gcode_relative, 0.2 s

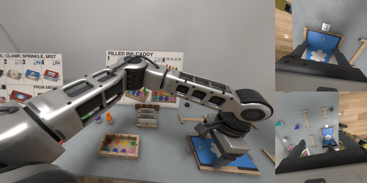R 493 -240 266, 0 0 -100, -89 -46 0, 110. L 386 -98 30, 0 0 -100, 91 41 0, 88. Base. Head 29 35. Camera 117 42 397, 72 39 -58, 48 -88 0

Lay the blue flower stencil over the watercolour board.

T2 G91 G1 X0.0 Y0.0 Z0.4 A0.0 B0.0 C0.0 S108.2
